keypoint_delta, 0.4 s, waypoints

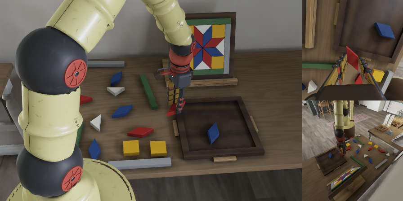R 96 786 790, -1 100 1, 34 1 -94, 38. Base. Camera 870, 0 70 72, 100 0 0

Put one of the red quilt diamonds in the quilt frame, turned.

R578508453513500494490499500 B500500500
